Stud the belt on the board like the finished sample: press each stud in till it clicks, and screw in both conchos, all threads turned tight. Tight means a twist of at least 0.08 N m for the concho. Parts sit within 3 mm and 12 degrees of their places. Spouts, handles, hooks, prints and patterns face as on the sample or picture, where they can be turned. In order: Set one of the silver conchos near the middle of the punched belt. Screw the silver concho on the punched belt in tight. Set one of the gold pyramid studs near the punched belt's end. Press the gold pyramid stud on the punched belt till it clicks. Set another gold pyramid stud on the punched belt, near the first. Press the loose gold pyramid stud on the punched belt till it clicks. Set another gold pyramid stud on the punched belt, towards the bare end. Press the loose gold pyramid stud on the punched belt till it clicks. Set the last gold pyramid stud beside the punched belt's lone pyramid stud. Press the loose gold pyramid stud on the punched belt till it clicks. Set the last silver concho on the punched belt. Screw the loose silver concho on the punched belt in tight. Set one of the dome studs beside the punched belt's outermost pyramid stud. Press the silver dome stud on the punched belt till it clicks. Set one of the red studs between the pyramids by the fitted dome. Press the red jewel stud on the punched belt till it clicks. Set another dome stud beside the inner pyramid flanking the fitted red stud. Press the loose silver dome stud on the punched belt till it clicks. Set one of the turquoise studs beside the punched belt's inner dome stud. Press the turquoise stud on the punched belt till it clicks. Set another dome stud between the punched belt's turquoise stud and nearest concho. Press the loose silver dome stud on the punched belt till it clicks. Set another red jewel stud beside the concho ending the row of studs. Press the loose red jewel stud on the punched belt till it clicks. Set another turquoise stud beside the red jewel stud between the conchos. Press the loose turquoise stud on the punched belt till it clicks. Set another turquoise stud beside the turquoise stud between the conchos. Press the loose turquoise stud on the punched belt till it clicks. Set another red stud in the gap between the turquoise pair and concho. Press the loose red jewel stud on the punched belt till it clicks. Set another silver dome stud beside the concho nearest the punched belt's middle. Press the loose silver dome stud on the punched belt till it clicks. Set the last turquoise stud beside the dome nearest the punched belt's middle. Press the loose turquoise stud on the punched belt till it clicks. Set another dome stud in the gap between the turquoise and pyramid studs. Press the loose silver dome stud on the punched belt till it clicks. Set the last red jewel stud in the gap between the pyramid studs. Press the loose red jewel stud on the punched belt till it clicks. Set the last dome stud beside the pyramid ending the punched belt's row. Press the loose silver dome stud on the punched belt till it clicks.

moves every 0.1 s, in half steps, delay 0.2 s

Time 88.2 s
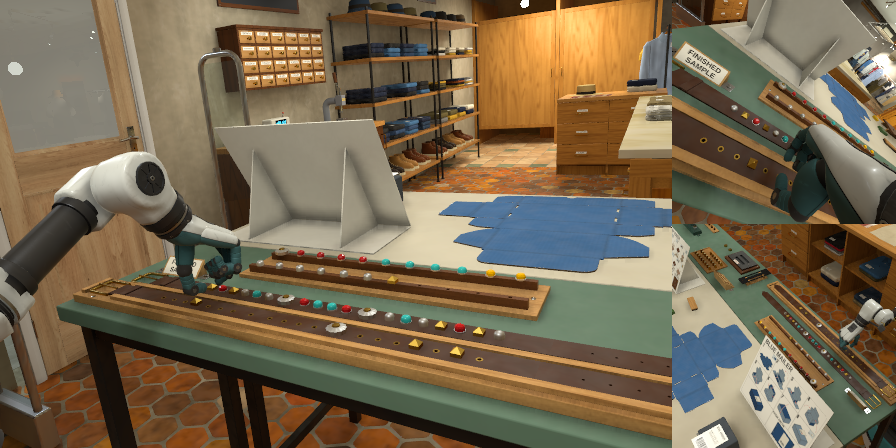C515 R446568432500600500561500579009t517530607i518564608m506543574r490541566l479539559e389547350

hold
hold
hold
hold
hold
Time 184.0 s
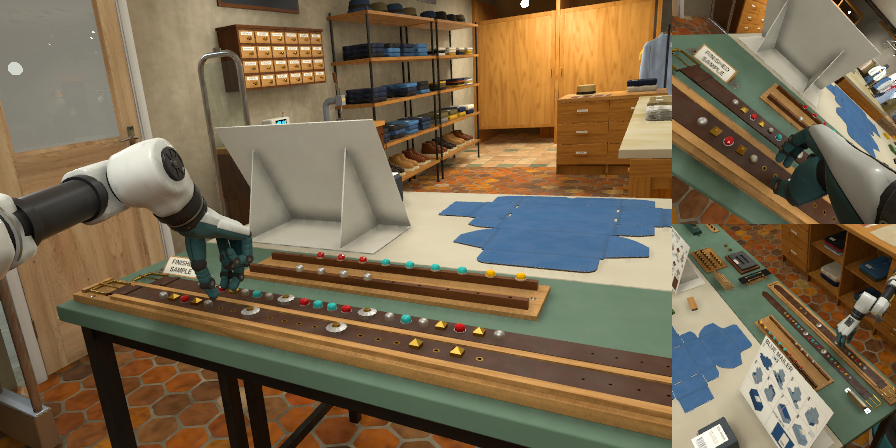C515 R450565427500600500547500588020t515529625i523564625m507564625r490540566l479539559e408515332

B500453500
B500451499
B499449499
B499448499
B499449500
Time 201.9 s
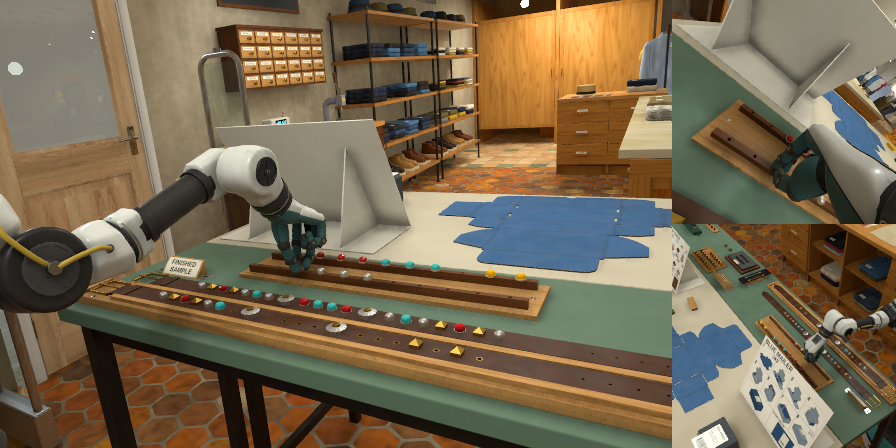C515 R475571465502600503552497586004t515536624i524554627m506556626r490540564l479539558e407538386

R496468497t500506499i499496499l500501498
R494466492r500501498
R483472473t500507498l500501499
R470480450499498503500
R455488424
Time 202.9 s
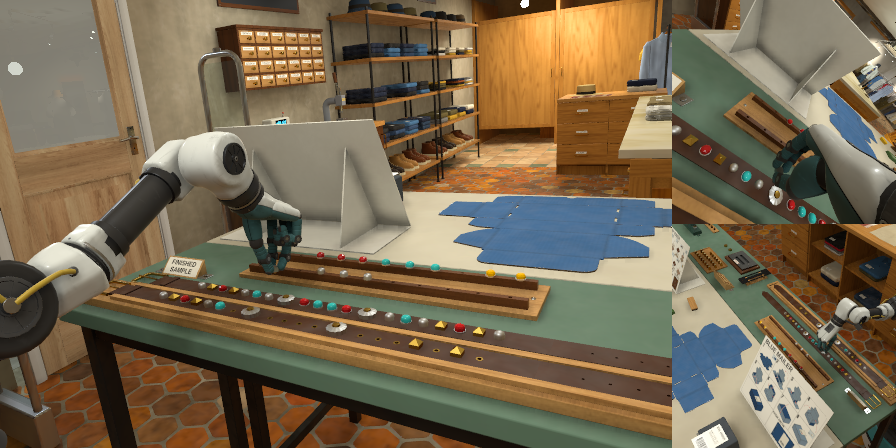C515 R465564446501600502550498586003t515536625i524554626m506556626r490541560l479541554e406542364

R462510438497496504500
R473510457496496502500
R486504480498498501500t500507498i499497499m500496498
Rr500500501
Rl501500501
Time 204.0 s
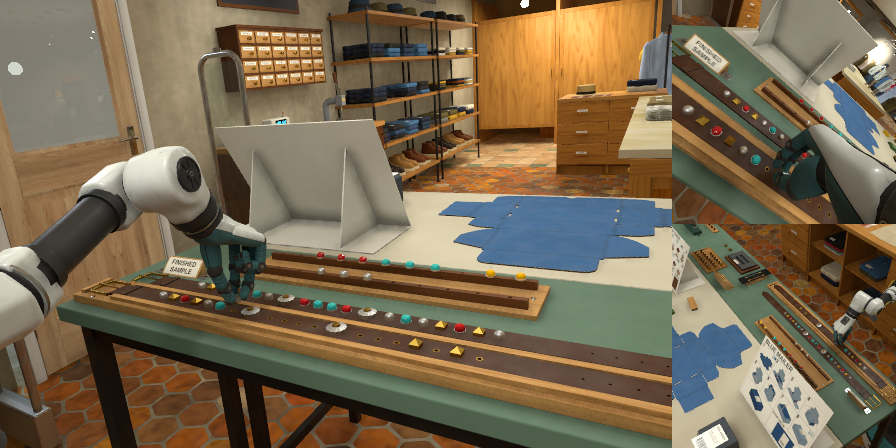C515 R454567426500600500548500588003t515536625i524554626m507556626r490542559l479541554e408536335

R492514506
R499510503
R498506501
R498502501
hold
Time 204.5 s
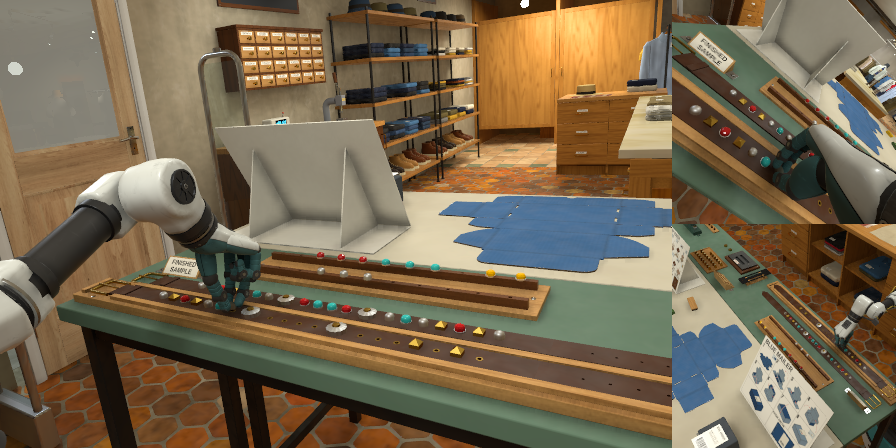C515 R451570428500600500548500588003t515536625i524554626m507556626r490542559l479541554e402540339

Rm499495498
Rt500508498
Rt500509498i499496499m500494498r500500499l500500499
R498502501t500508498i499497499m500495498
Rt500507498
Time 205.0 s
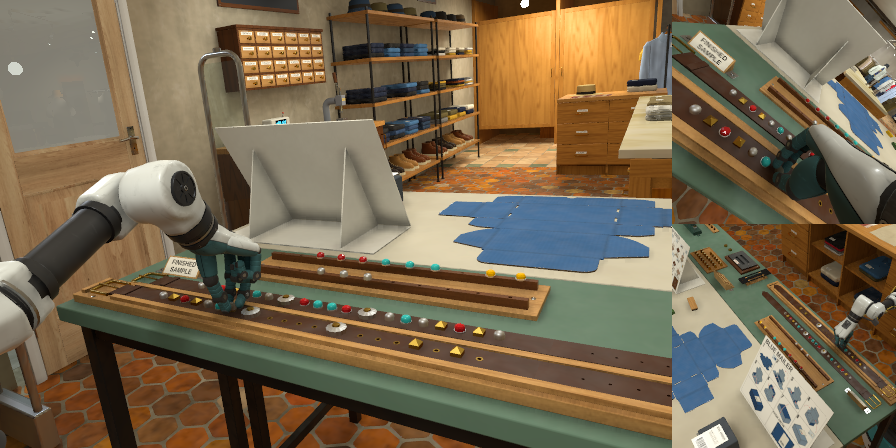C515 R451571428500600500547500588003t515537625i524554626m506556626r490542559l479541554e402540339

Rr500500501l500500501
hold
hold
hold
Rt500505498i499498499m500497498
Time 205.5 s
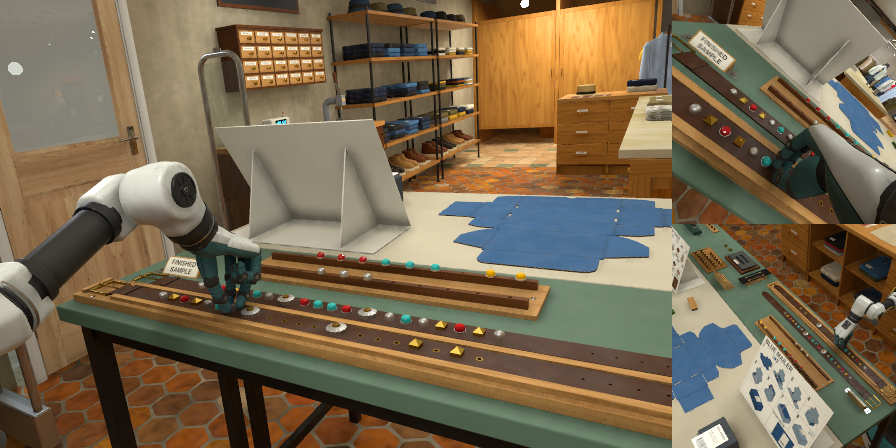C515 R451571428500600500547500588003t515537625i524554626m506556626r490542559l478541554e402540339

R498496501t500502500i500499500m500499500
Rt500499500i500501500m500501500
R498494501t500497500i500503500m500503500
R498486501t500495500i500505500m500505500
R499478503t500505500i499499500m500499500r500498507l501498506
R497478504t500507499i499499499m500498499
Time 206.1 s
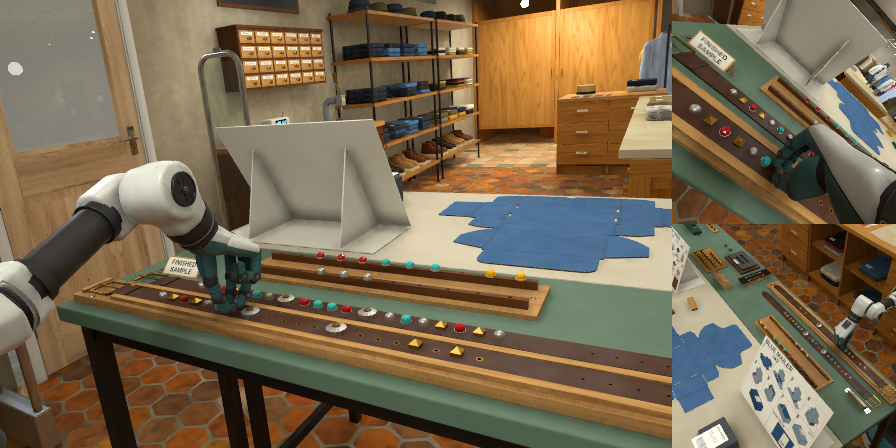C515 R451571427500600500548500588008t515534625i524556626m506559626r490542559l478541554e402540338

R497486504t500508499i500498499m500498499
Rt500504499i500497499m500497499
R499500503t501510497i499494499m500495498r500501498l500500498
R498502501t500502500i500496500m500495500r500501500l500501500
R498504501i500497501l500500501
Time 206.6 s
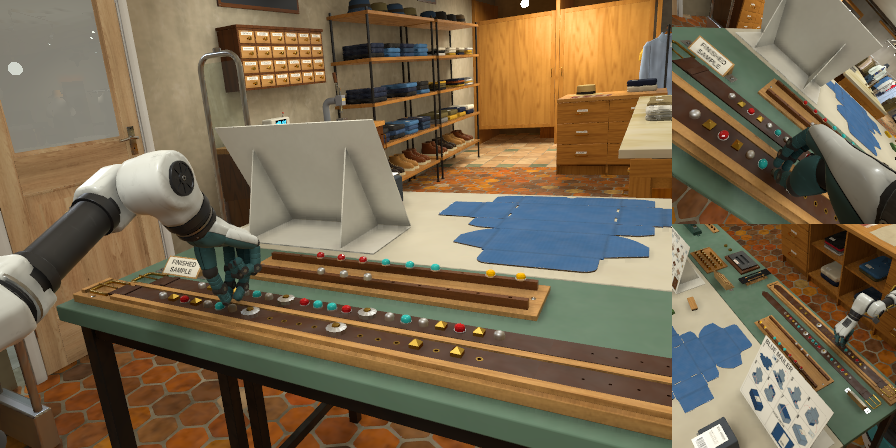C515 R451568428500600500548500588000t515541624i524554625m506556625r490540566l479539560e403539338

R498508501t500500501m500497501r500500501l500500501
R498514501t501506498i499497498m500498499
R496520502t501515495i498493497m499494497r500500497l501500497
R495528498t501514495
R496532495t502520491i498491496m499493497r500500497
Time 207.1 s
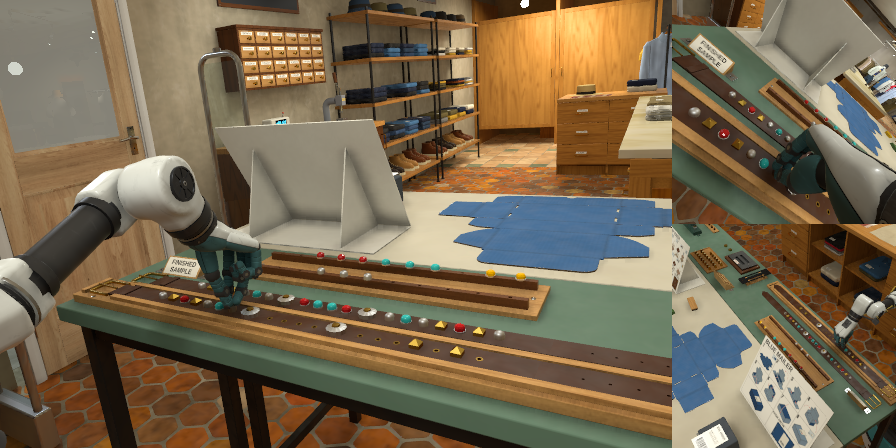C515 R451569428500600500547500588000t515542624i524551625m506551624r490541566l478539560e402540338

R496538495t503521491i498491496r500500497l501500497
R496540495
Rr500500497l500500498
Rr500500497l500500498
hold
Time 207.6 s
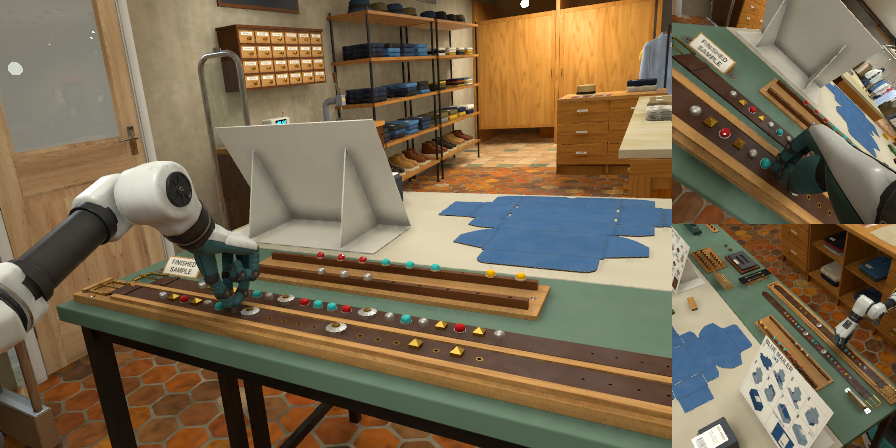C515 R451570428502600502547498588000t514543624i524549624m505551622r490540561l479539555e401540339

R497538495r500501497l500501498
hold
hold
R496508497t503518493i498494498m500495499
R499480498t502507497i499500499m500500501r500500503l500500502
R510468517t501489500i500511500m501511502r499501505l500499503
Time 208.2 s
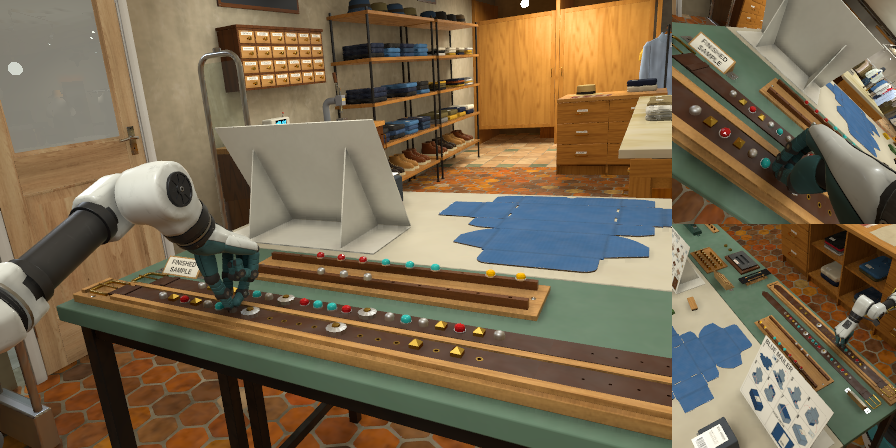C515 R451570428502600501547498588000t514544624i524549624m505550622r490541557l479540552e401540339

R523464538502502499500t500484501i500514501m501513502r500499507l500499507
R535474561i501511501
R547482575502502499500i499506500r500500502
R556490584502502499500r500500502
R559496583
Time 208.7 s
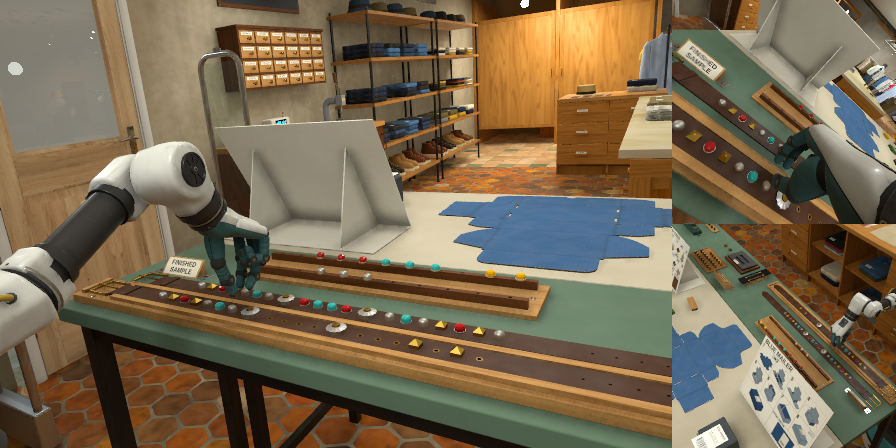C515 R455565433500600500548500588016t515532624i525563626m506563625r490540564l478539558e405541347

R558498581501502497500
R557496582
R557496582501504497500
R557496582
R557500582503504496500
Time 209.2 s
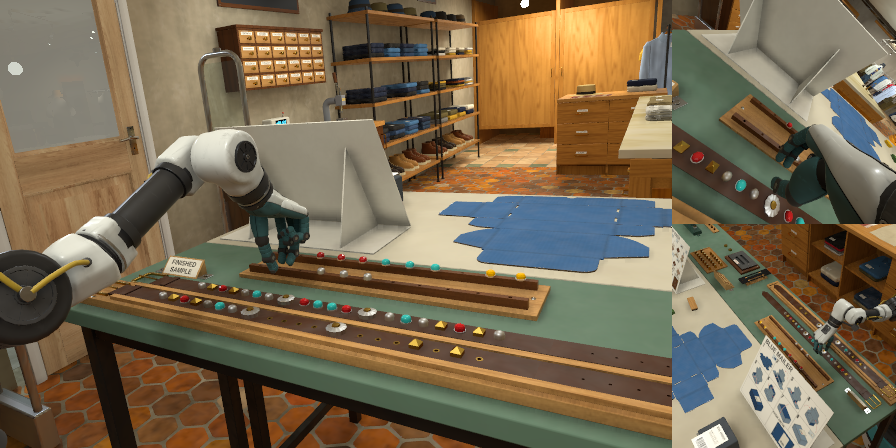C515 R470565454500600501549499587020t515529625i523565625m506564625r490540566l478539559e408540375

R556504580
R549510570
R540510556502502499500
R521506530
R507500510
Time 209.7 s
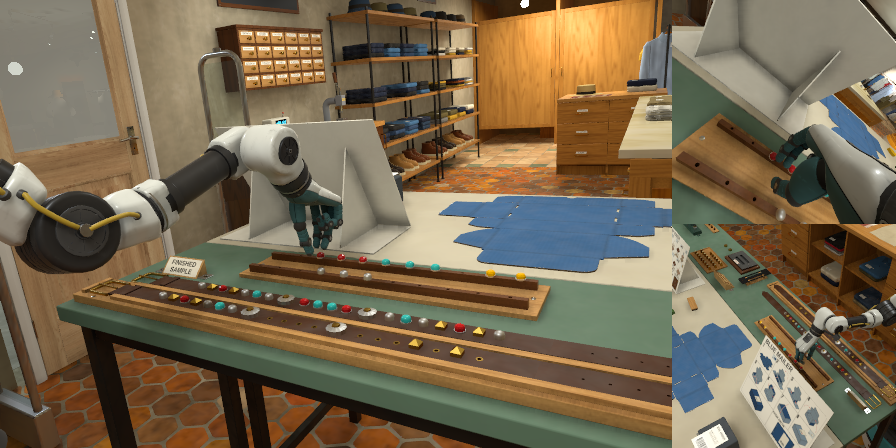C515 R484566474501600502551498586020t515529625i523565625m506564625r490540566l478539559e414529398

R497498499
hold
hold
R487504506501500497500
R479512512
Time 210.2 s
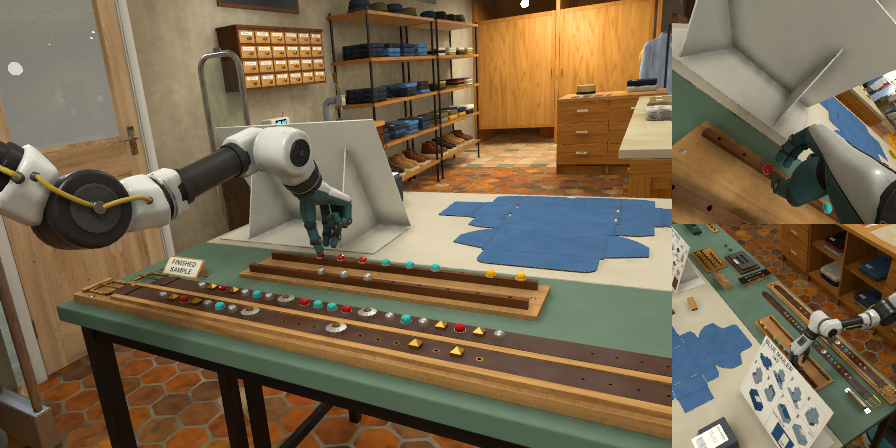C515 R487567478501600503552497586020t515529625i523565625m506564625r490540566l478539559e415525402

R480516509
R491512504
R496508500
R497506499t500506500i500496500m500495500
hold
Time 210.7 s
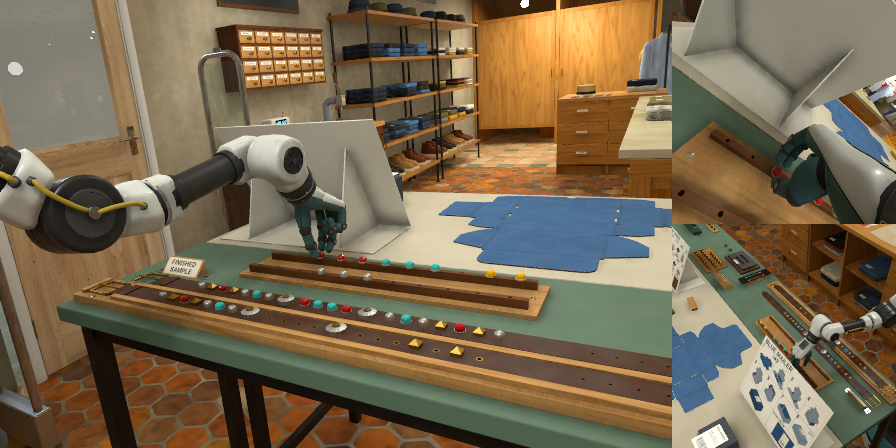C515 R484570480502600503552497586020t515529625i523565625m506564625r490540566l478539559e413526403

R497500499t500506500i500496500m500494500
Ri500495500m500494500
Rt500500499m500494499
Ri500495500m500500499
Rt500506499i500499500m500498499
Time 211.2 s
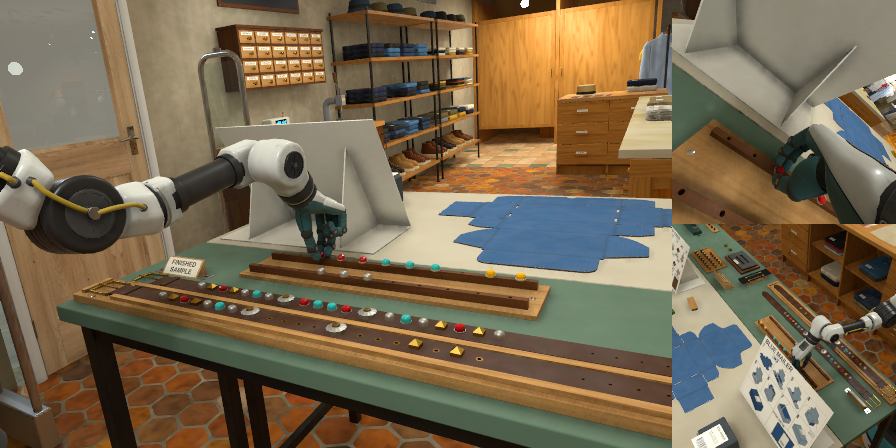C515 R484572479502600503552496586010t515534625i523560625m506558626r490540566l478539559e413526403

Rt501511498i500499499m500496499r500500498l501500498
Rt501509498i500500499m500496499r500500497
R497488499i499498499r500500497l501500497
R497478499t500506498r500500497
R496468497l500500498
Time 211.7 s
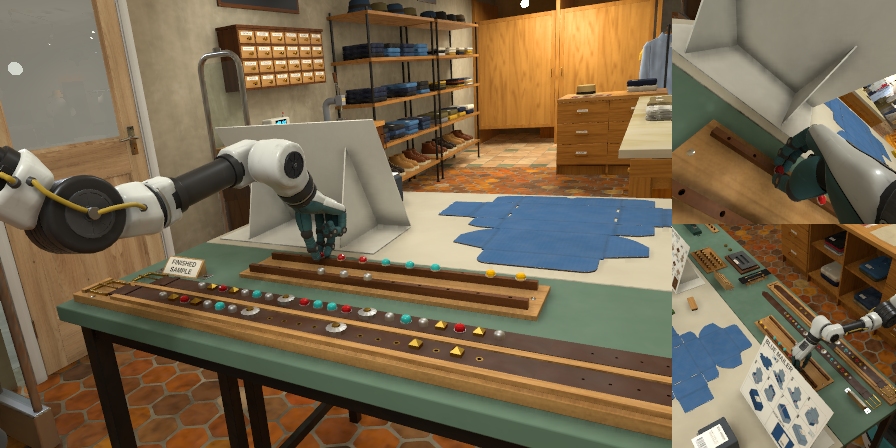C515 R484572479502600503552497586008t515535625i524558625m506557626r490540564l479539558e413526403

R496468491
R491472471r500501498l500501498
R483480446
R478486417498498501500
R474490399t500507498i500497499m500496498
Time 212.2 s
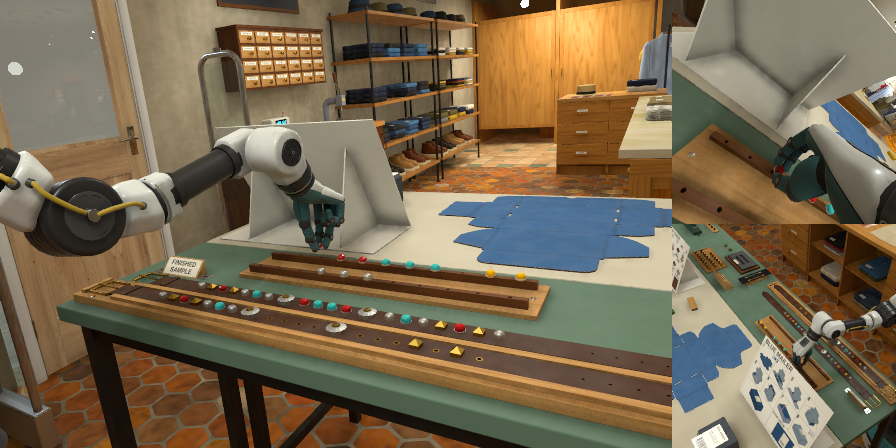C515 R484566478502600503552496586008t515535625i523558625m506557626r490540561l479540555e413528401

R474494389498498501500t500508498m500495498r499501499
R471498388499498503500i500496499r499501498l500501499
R473498391497498504500
R472498389
R472498389498498501500i499497499l500500499
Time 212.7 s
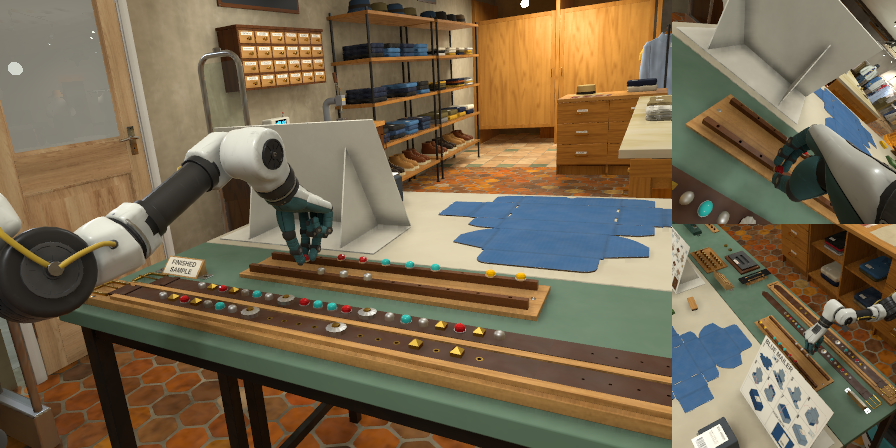C515 R478565454502600502551497586007t516535625i524558625m507557626r490542559l478541554e413537375

R472498389498496501500
R474502399
R477508414
R481510436499498503500
R487508458
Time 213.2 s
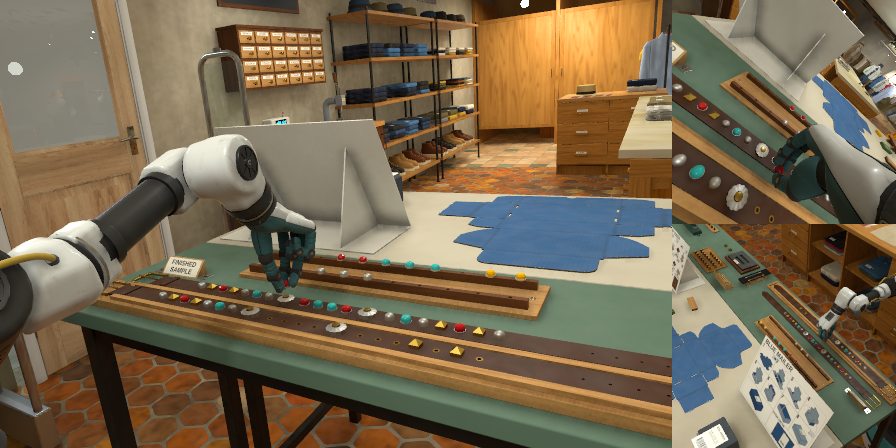C515 R472565427501600501549499587007t515535625i524558625m507557626r490542558l478541552e419529337

R494504478498498501500
hold
hold
hold
hold
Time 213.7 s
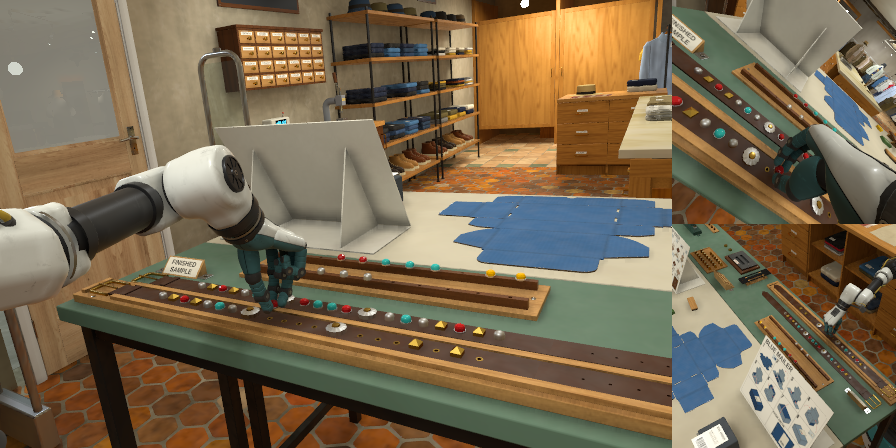C515 R469567417500600500548500588007t515535625i524558625m507557626r490542558l478541552e424516322

R488506508
R479514512
R481516511
R492512506
R499510503
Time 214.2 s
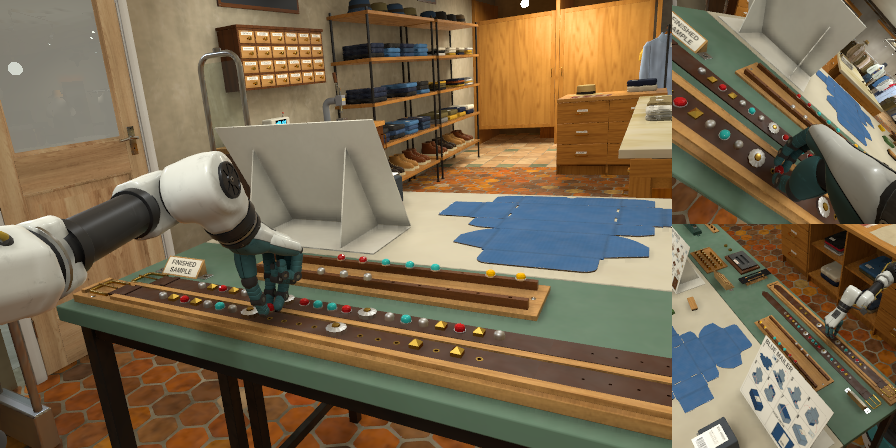C515 R467569418500600500548500588007t515535625i524558625m507557626r490542558l478541552e421520324

R500508500
hold
R498500501
hold
hold
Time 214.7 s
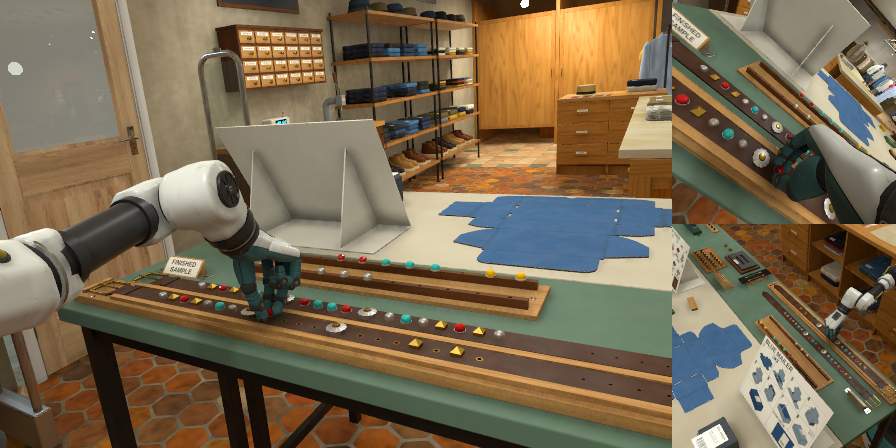C515 R467571418500600500548500588007t516535625i524558625m507557626r490542558l478541552e419523325

hold
hold
R498502501
hold
hold
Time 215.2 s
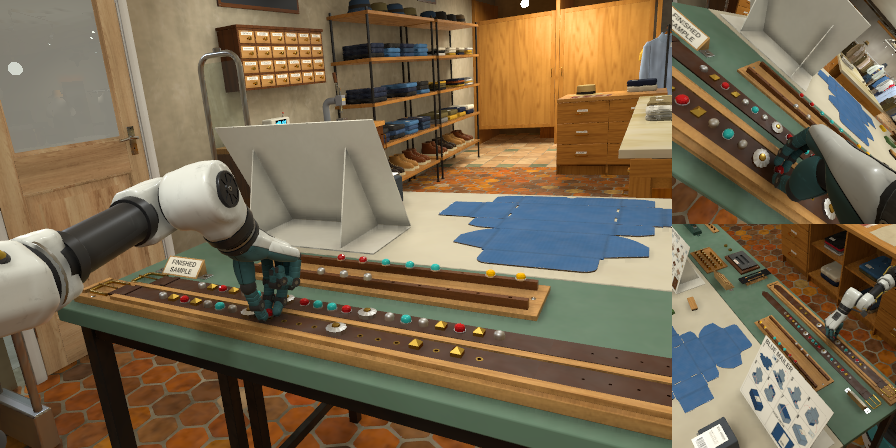C515 R467571418500600500548500588007t515535625i524558625m507557626r490542558l478541552e418523325

R498496501
R498492501
R500490500
hold
R499496503
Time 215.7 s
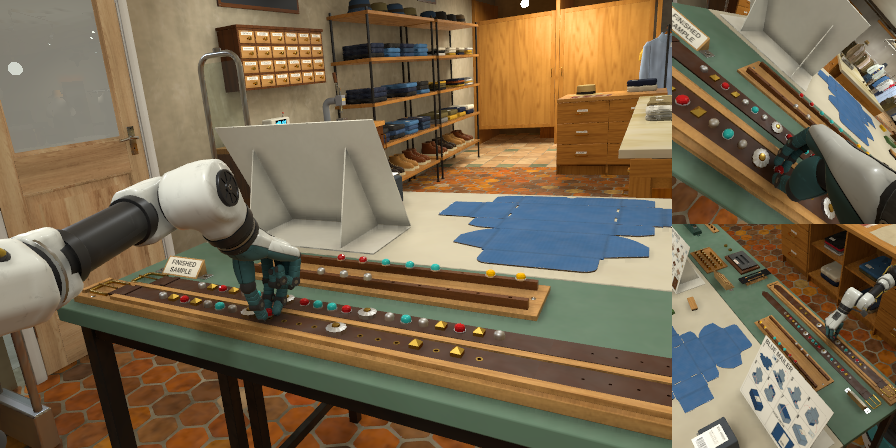C515 R467571418500600500548500588007t515535625i524558625m507557626r490542558l478541552e419523325

R497502504
R499504503
R498504501
hold
R498500501
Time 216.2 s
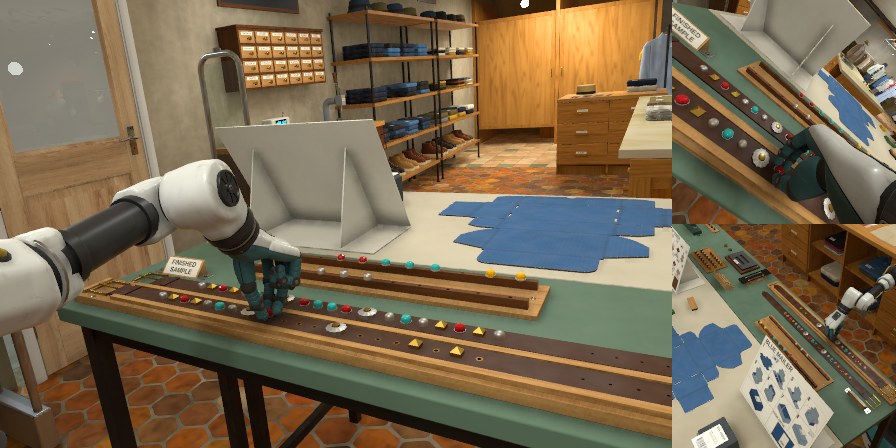C515 R467571418500600500548500588007t515535625i524558625m507557626r490542558l478541552e419523325

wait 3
R498500501
hold
hold
R498496501
R498490501
R499490503
hold
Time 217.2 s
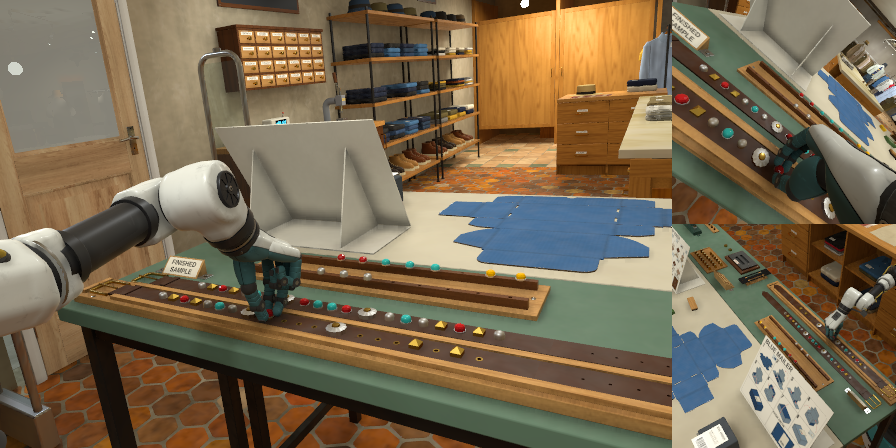C515 R467571418500600500548500588007t516535625i524558625m507557626r490542558l478541552e419523325

hold
R499502503
R499504503
R499504503
hold
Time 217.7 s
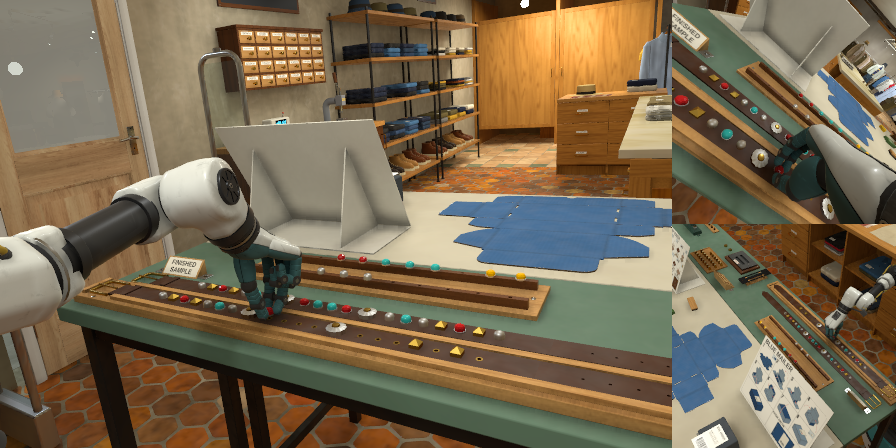C515 R467571418500600500548500588007t516535625i524558625m507557626r490542558l478541552e419523325

hold
hold
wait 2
R497500504
hold
hold
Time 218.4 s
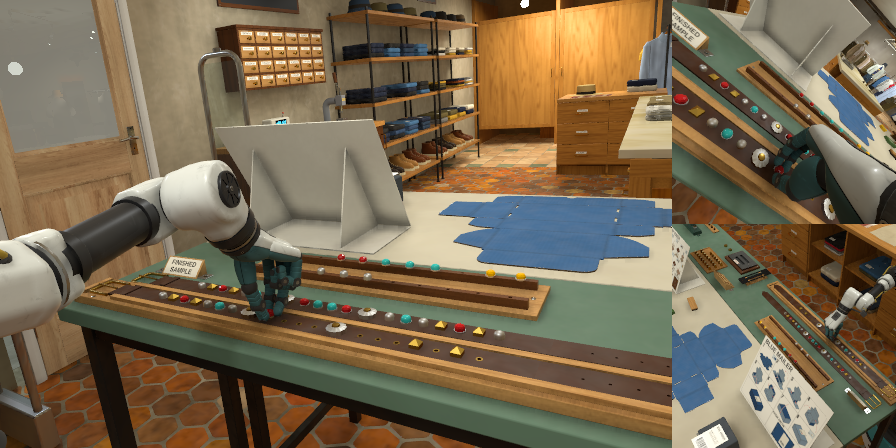C515 R467571418500600500548500588007t515535625i524558625m507557626r490542558l478541552e419524326

hold
Rt500504499i500498499m500498499
R499498503t500501500i500500501m500500501
R499496503t500498500i500502500m500502500
R498494501t500496500i500504500m500504500
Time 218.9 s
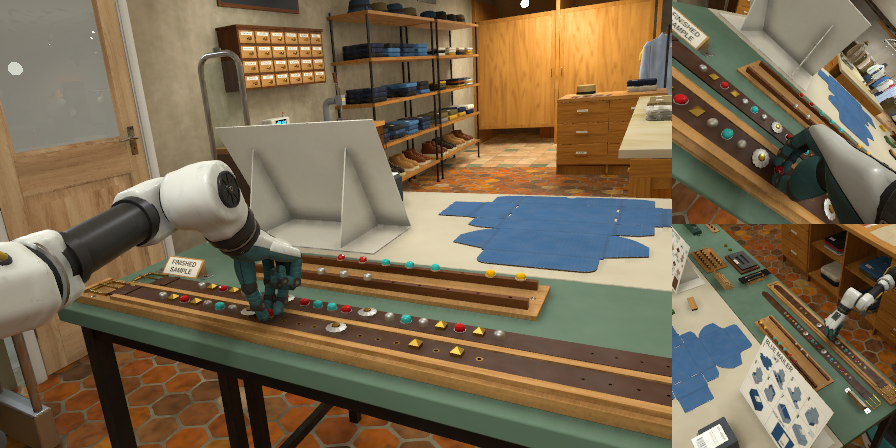C515 R467571419500600500548500588008t515535625i524558625m507557626r490542558l478541552e418524326

R498486501t500495499i500506499m500508499r500500502l500500502
R496480502t500507499i500495500m500494499r500498508l501498507
R496480502t500507499i500495500m500494499l501498507
R495488503t500505500
R496496502t500504500i499494500m499494500
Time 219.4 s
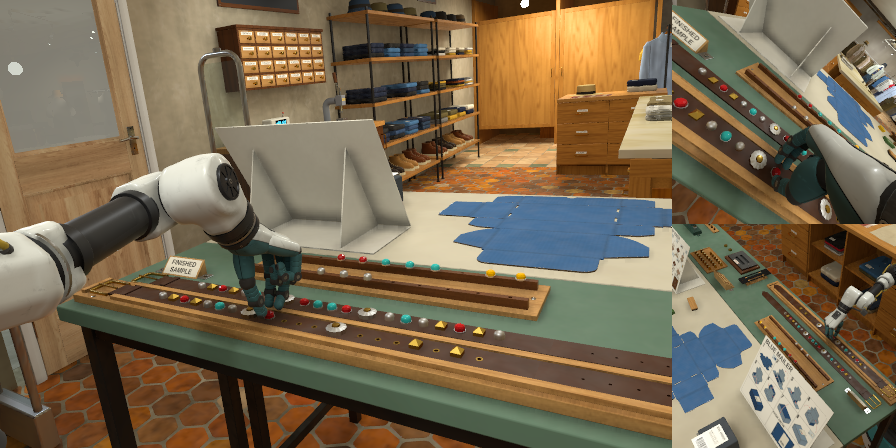C515 R467569419500600500548500588010t515534624i524559626m507558626r490540563l478540557e420522325

hold
R498502501t500504500i500494500m500496500
R498504501t500504500
R498510501t500503499i500497499m500498499
R498516501t501511496i498494497m499495497r500501498l500500498
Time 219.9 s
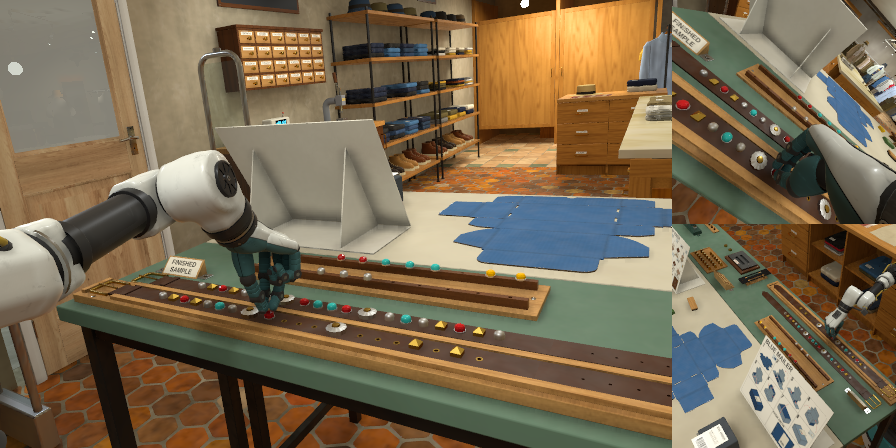C515 R466569418500600500548500588000t515540624i524552626m506551626r490540566l479539560e420521325

R497524499t500504499i499498499m500499500r500500497l501500497
R496532495t500507498i499497499m500498500
R496538495i499496499m500497501r500500497l501501498
R497544493r500501498
R497546493
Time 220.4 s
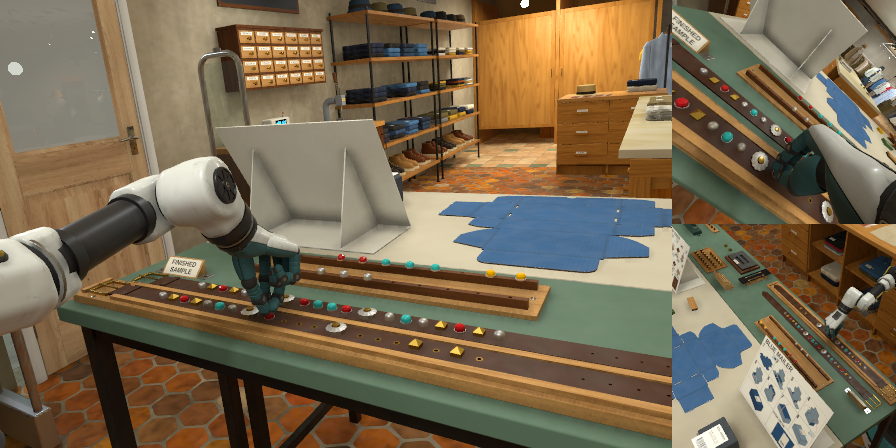C515 R467570419502600501547498588000t515541624i524550625m506548623r490540563l479539557e418524326

hold
R496546491
hold
hold
R496514491t501508497i500498499m500500501
R496486491t500503498i500503500m501504502r500500502l500500501
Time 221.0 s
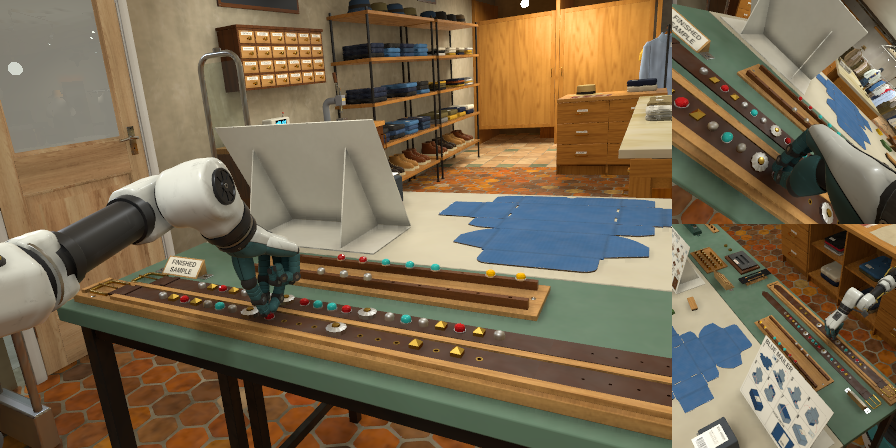C515 R467570420503600501547498588000t515539625i523548625m506547622r490541562l479540556e418525327

R497472493t500491500i500513500m501514502r500499503l500500502
R496462500501500502500t500488500i500513500m500515501r500499503
R494472501t500490501i500512500r500500502l500500502
Rr500500502
R496496502i500502500l500499501
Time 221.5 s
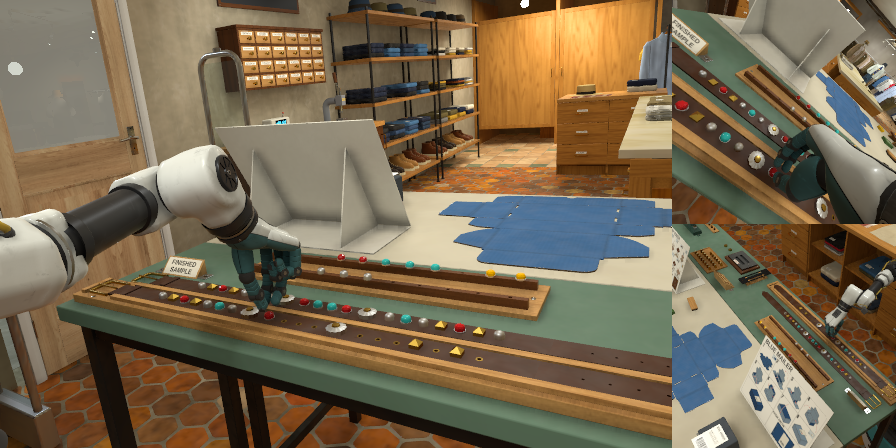C515 R467566418500600500548500588010t515534624i524559625m507559625r490540564l479540558e423518323

hold
Rl500499501
hold
hold
B500495500
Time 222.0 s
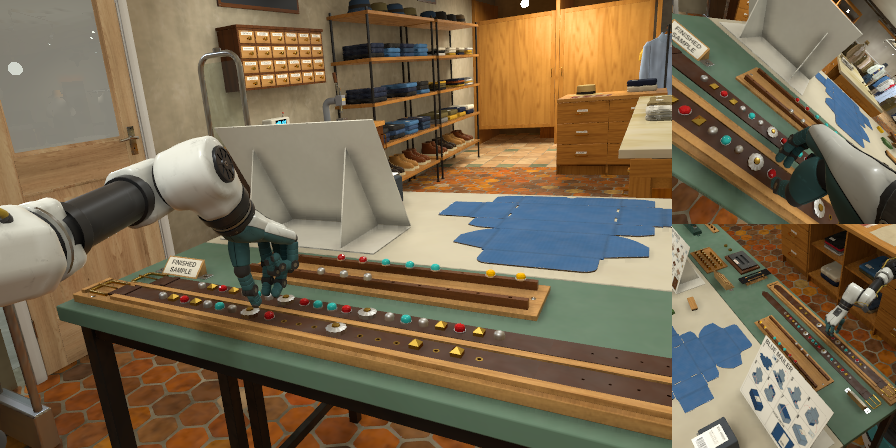C515 R466565418500600500547500588020t515529625i524564625m506564625r490540566l478539559e424516322

B500486500
B500476500
B500468500
B500461500
B499456501
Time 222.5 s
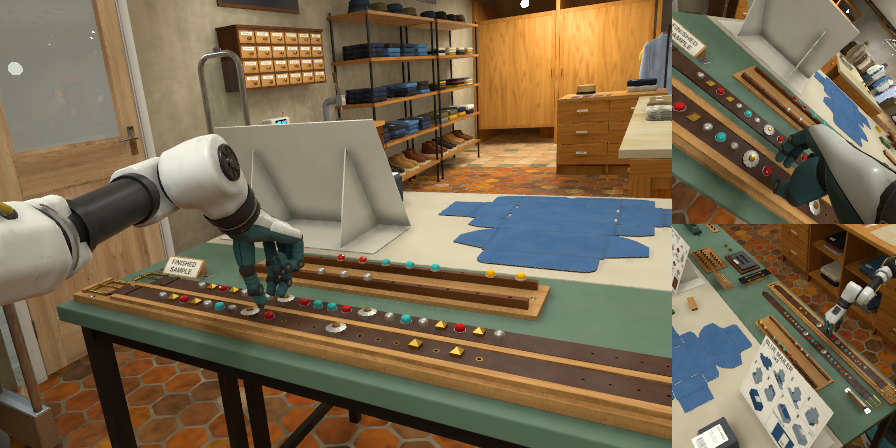C515 R470564416500600500547500588020t515529625i524564625m506564625r490540566l478539560e428516320

B499455501
B500457500
B500460500
B500465500
B499473501
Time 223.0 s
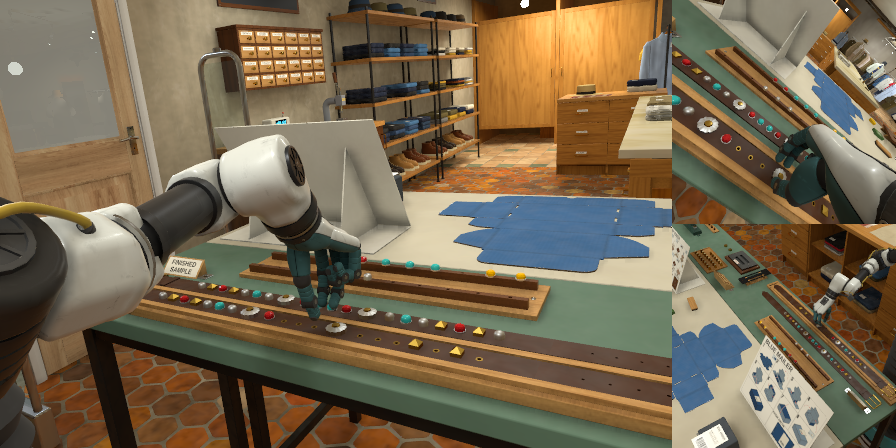C515 R489565404500600500547500588020t515529625i524564625m506564625r490540566l478539560e446516308

B500483500
hold
hold
hold
R509498523 B500499500
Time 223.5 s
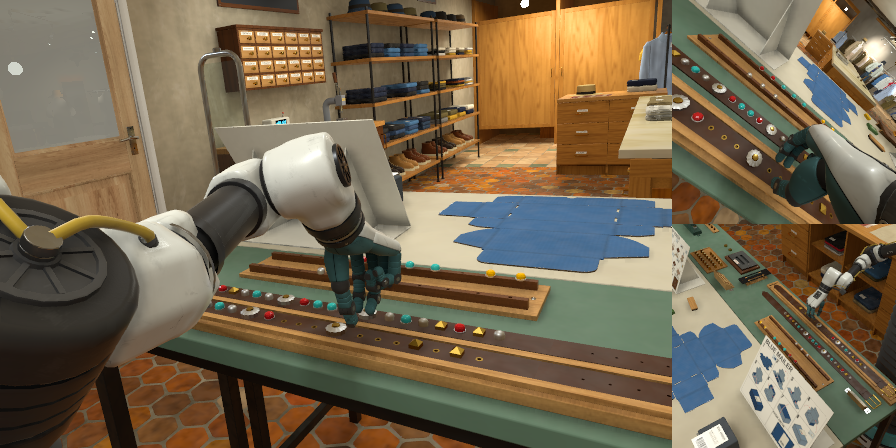C515 R499565397500600500547500588020t515529625i524564625m506564625r490540566l478539560e456517302

R526500541502502499500
R539500568
R541498582
R538494595499502498500
R539494596501504497500
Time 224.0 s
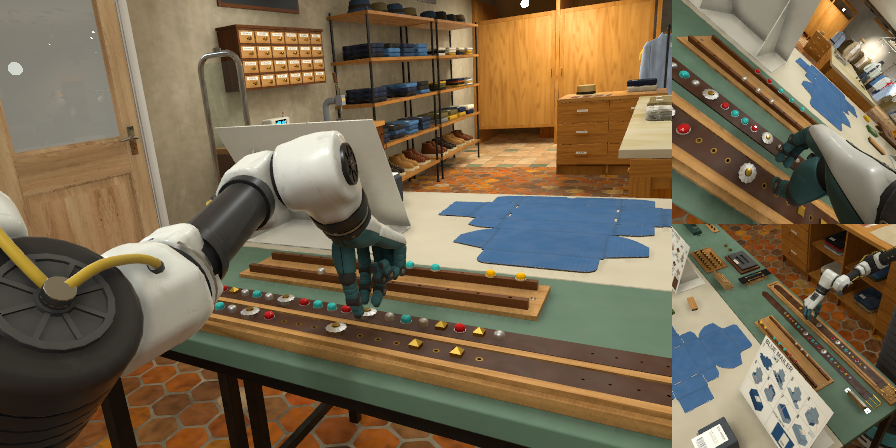C515 R503565404500600501548499588020t515529625i524564625m506564625r490540566l478539560e453527313

R541496596
R541498591
R540498589501502497500
R540498589
R542500588503502496500
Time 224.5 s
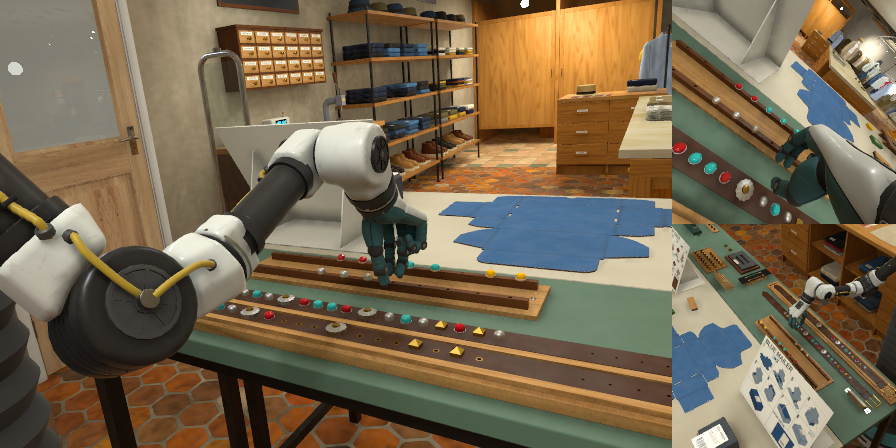C515 R513564428500600501549499587020t515529625i524564625m506564625r490540566l478539560e450536349

R542502588503502496500
R536508576503504496500
R529510561
R516508534
hold
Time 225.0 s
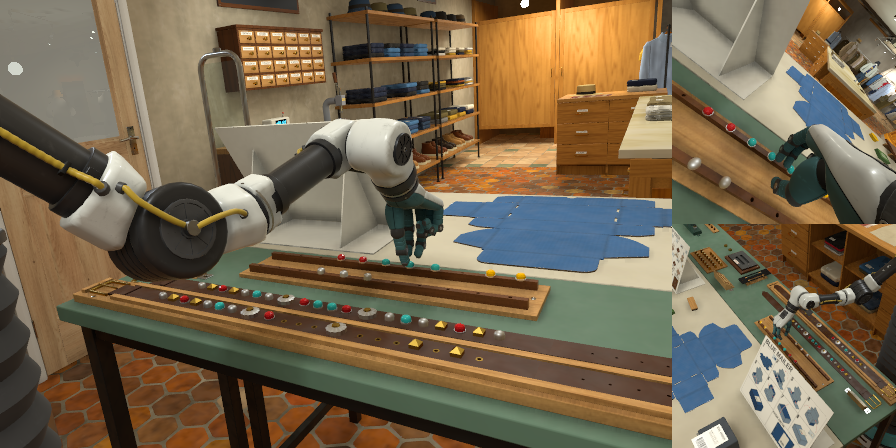C515 R523566450501600502551497586020t515529625i524564625m506564625r490540566l478539560e451526376

hold
hold
hold
hold
hold
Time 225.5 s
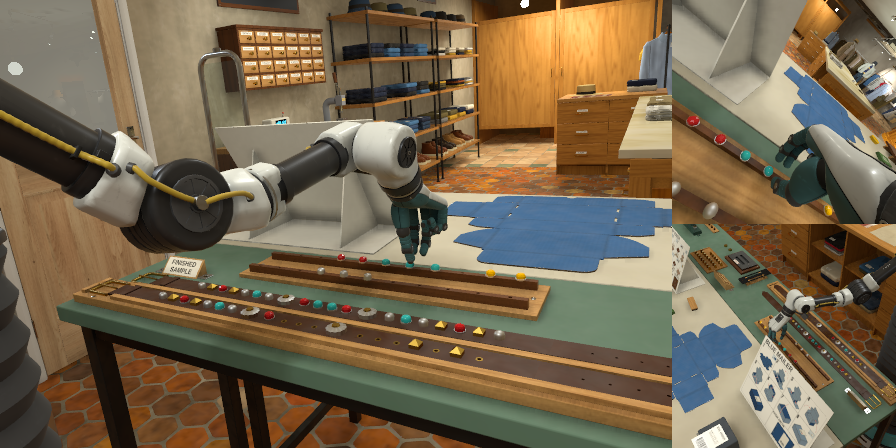C515 R526567455502600503551497586020t515529625i524564625m506564625r490540566l478539560e452522381

R499496498
R498494496
hold
hold
hold
R487504506500502500500
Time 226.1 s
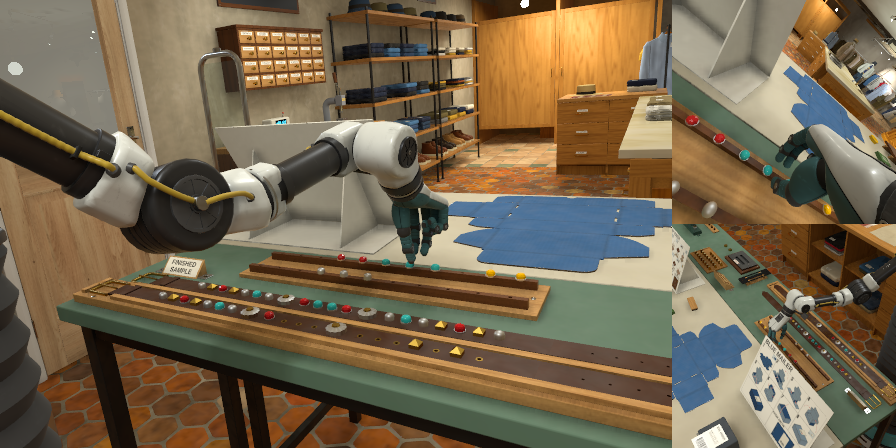C515 R526567454502600503551497586020t515529625i524564625m506564625r490540566l478539560e452522381

R479512512
R480516509
R489514505
R497508499
R497504499t500506500i500496500m500496500
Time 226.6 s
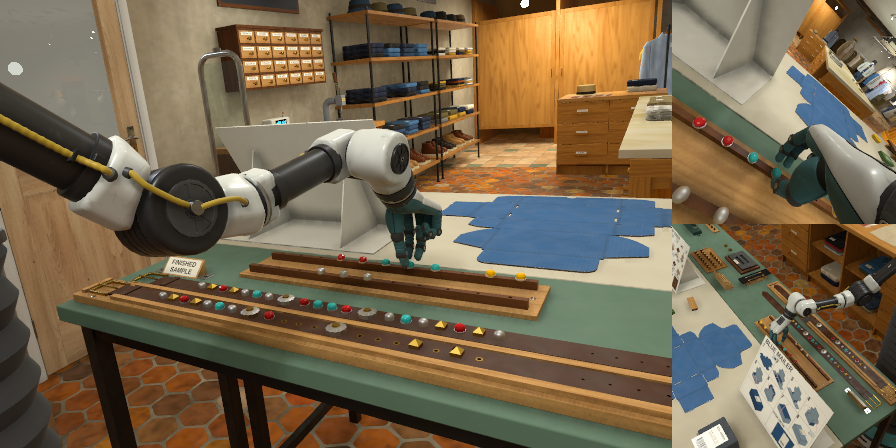C515 R523570456502600503552497585020t515529625i524564625m506564625r490540566l478539560e450523382

R497500499
R497500499t500505500i500496500m500496500
Rt500500499i500496500m500496500
Ri500496500m500496500
Ri500495500m500495500
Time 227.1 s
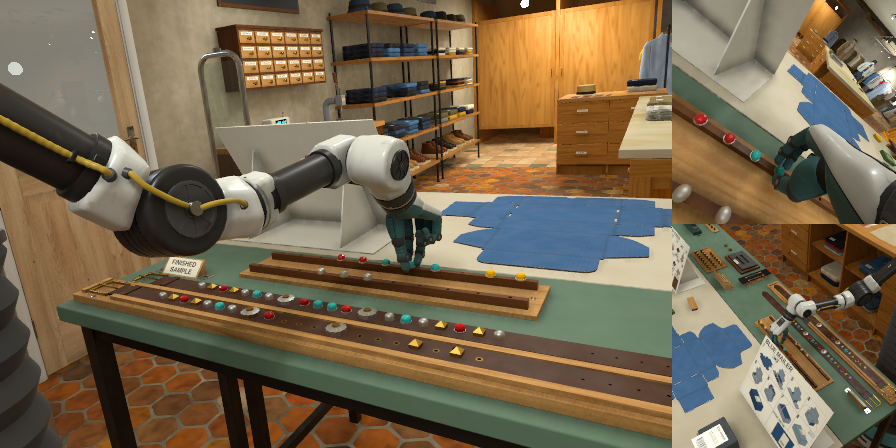C515 R523572456502600503552497585011t515534625i524560625m506560625r490540566l478539560e450523382

Rt500499500i500495500m500501500
Ri500495500
Rt500502500i500499500m500498500
R496488497t500506499i499499499m500495499r500501498l501501498
R496478497t501505499m500496499r500500497
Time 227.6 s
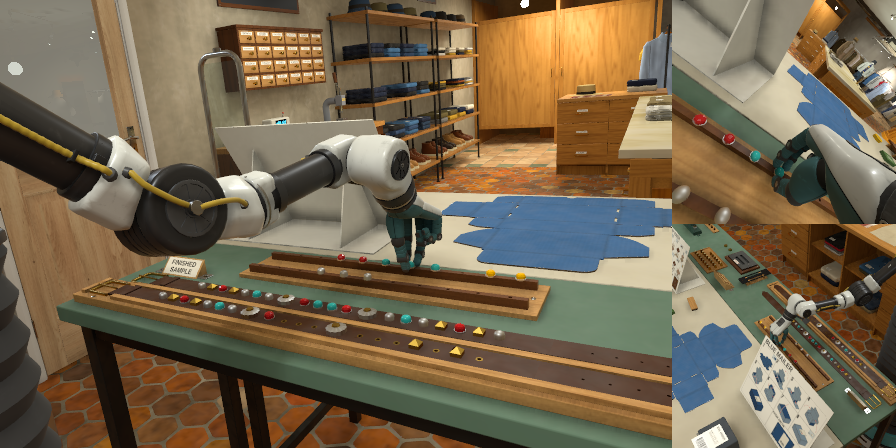C515 R523572456502600503552497585010t515531624i524554626m506559625r490540566l478539560e450523382

R494468496t500505499i499497499m500496499r500500497l501500497
R488466494m500497499r500500497l500500498
R474472482500498500500t500505499l500500498
R457480465t500506498r500501498l500501498
R436488444498498501500m500496498r500501498
